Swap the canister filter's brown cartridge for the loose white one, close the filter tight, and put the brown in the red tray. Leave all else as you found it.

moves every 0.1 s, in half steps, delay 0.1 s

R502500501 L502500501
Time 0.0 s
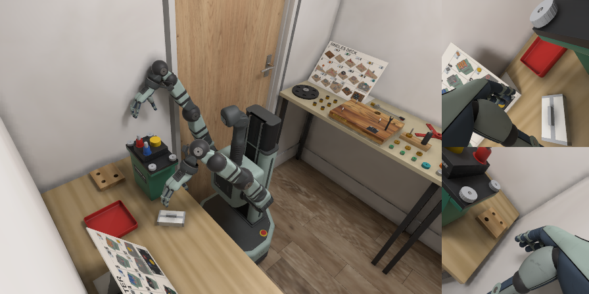C540 R427685522500600499423500436081t513490603i518589604m503590605r489590602e475706555 L471707423500600499576500565081t513510603i518411604m503411605r489410602e534715454

B500503497
B499512489
B498524478
B498536467
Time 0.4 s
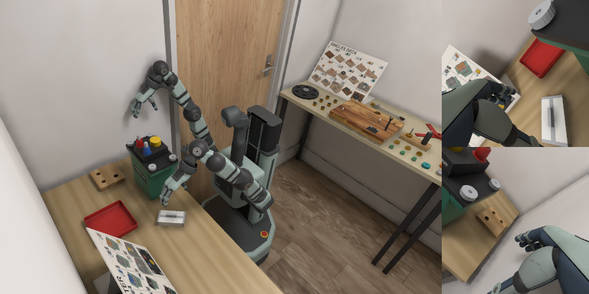C540 R428686523501600499422500438081t513490603i518589604m503590605r489590602e477706555 L470707423501600499578500563081t513510603i518411604m503411605r489410602e535715453

R509496495 B498546458
B498554450
B498559445
B498562442
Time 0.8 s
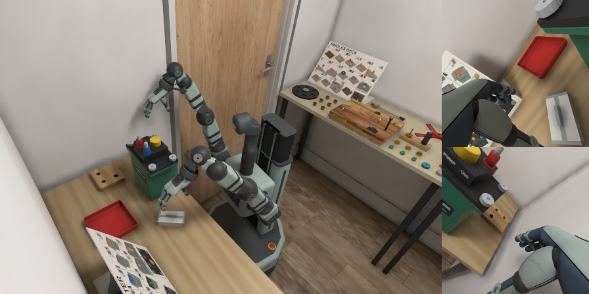C540 R443685522500600499414500449081t513490603i518589604m503590605r489590602e493706548 L471707417500600499586500552081t513510603i518411604m503411605r489410602e538715440

B498563442
B499562443
B499558447
B498551452
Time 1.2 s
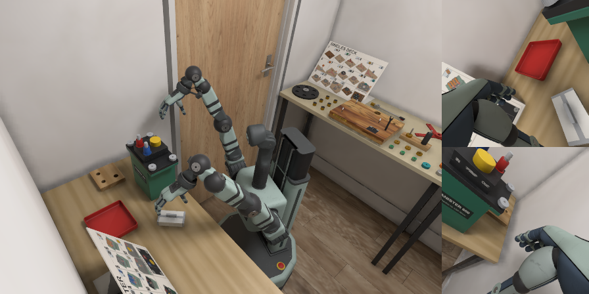C540 R460685519500600499406500465081t513490603i518589604m503590605r489590602e514706536 L469707410500600499593500536081t513510603i518411604m503411605r489410602e539715421

L502498502 B498542460
B498533469
B498522480
B499510491
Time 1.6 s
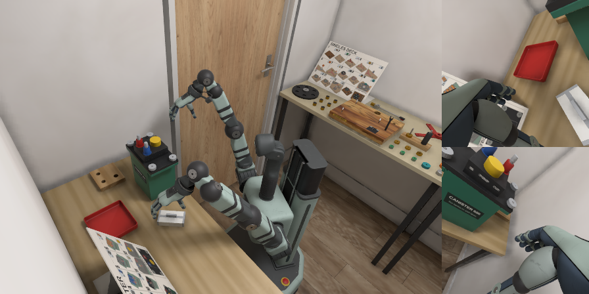C540 R470685515500600499403500476081t513490603i518589604m503590605r489590602e528706525 L467707406500600499597500525081t513510603i518411604m503411605r489410602e538715408

hold
hold
hold
hold
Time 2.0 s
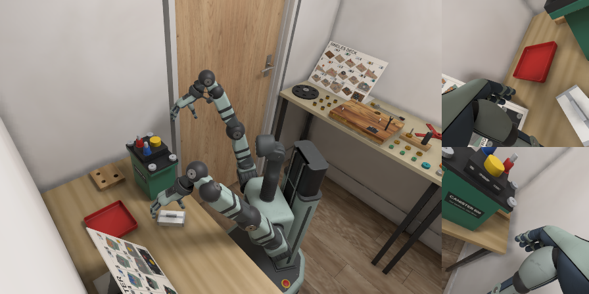C540 R471685515500600499403500476081t513490603i518589604m503590605r489590602e530706523 L467707407500600499597500524081t513510603i518411604m503411605r489410602e537715406

hold
R502496500e498498500 L502496500
R502490502e498490500 L502488502e498490500
R502480500e498482500 L502480500e498482500
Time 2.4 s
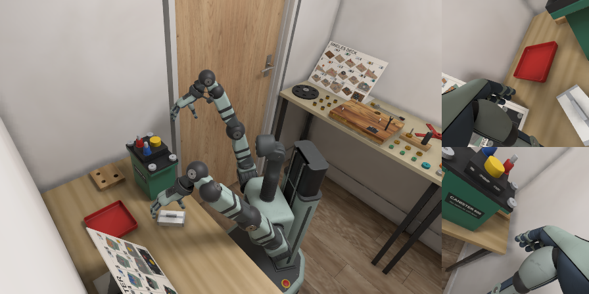C540 R471685515500600499403500476081t513490603i518589604m503590605r489590602e530706523 L467706406500600499597500524081t513510603i518411604m503411605r489410602e538714406

R502470500e498472500 L502472500e498472500
R502464500e498464500 L502464500e498464500
R502456500e480466496 L502456500e496462500
R502448500e450476486 L502450500e492464502
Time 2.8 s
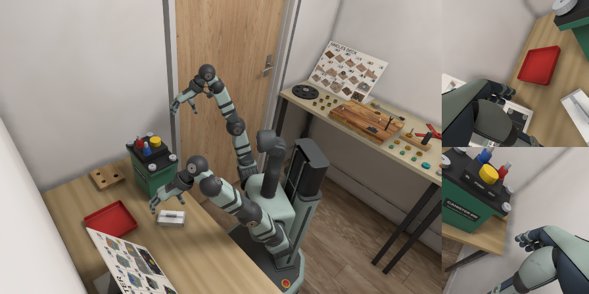C540 R471678515500600499403500476081t513490603i518589604m503590605r489590602e529700523 L467699406500600499597500524081t513510603i518411604m503411605r489410602e538708406

R500446500e460472488 L502448500e492462502
R500452498e488462496 L502450500e496460502
R504450500e500458500 L504452500e498458502
R504452500e500458500 L504454500e500458500
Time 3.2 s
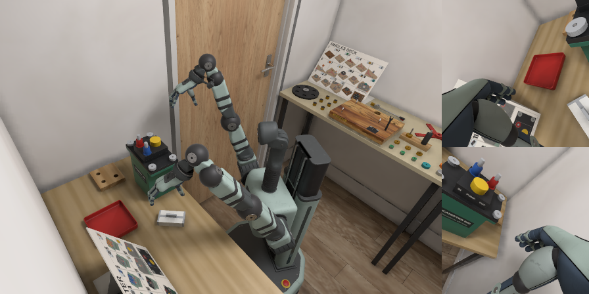C540 R471667515499600499403499477081t513490603i518589604m503590605r489590602e523693521 L467688406500600499597500524081t513510603i518411604m503411605r489410602e536699407

R502454500e498458500 L502458500e500458500
R500452500e498458500 L502454500e498458500
R500452500e500458500 L502452500e498458502
R502452500e500458500 L502454500e498458502
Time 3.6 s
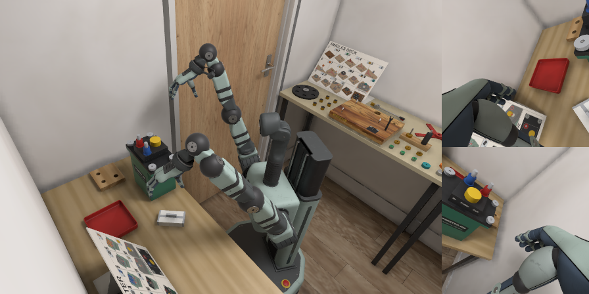C540 R471657515499600499403499477081t513490603i518589604m503590605r489590602e523683521 L467678406500600499597500524081t513510603i518411604m503411605r489410602e536689407

R502452500e500458500 L502456500e498458500
R502452500e498458500 L502456500e498458500
R502452500e498458500 L504454500e498458500
R502452500e498458500 L504454500e500458500
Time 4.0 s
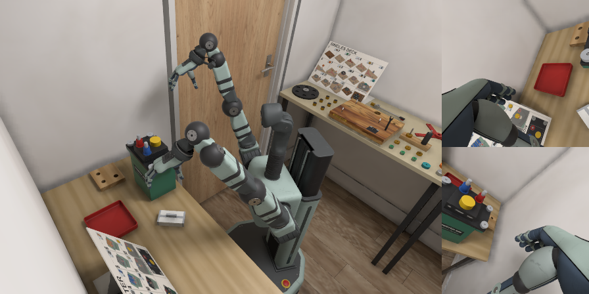C540 R471647515499600499403499477081t513490603i518589604m503590605r489590602e523673521 L467668406500600499597500524081t513510603i518411604m503411605r489410602e536679407

R502454500e498458500 L502456498e500458500
R502454500e498458500 L502458498e500458500
R500452500e500458500 L504456500e498458500
R502452500e500458500 L504452500e498458502
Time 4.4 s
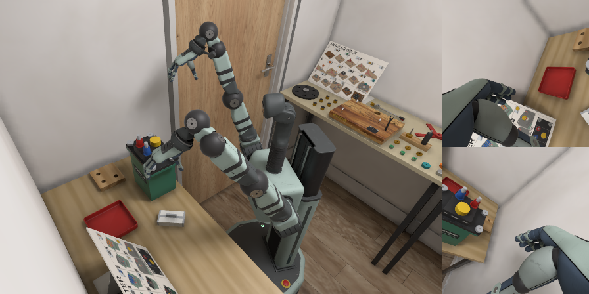C540 R471637515499600499403499477081t513490603i518589604m503590605r489590602e523663521 L467658406500600499597500524081t513510603i518411604m503411605r489410602e537669407

R502452500e500458500 L502454500e498458502
R502454498e498458500 L502456500e500458500
R502452498e498458500 L504454500e498458500
R502452500e498458500 L504454500e498458500
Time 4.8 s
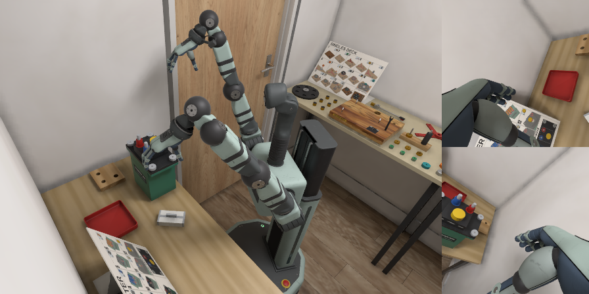C540 R471627515499600499403499477081t513490603i518589604m503590605r489590602e523653521 L467648406500600499597500524081t513510603i518411604m503411605r489410602e537659407

R502454500e500458502 L502458500e500458500
R502460500e512452506 L502462500e504456498
R502468500e550442514 L504468500e506456496
R506476500e542456510 L504476500e502468498
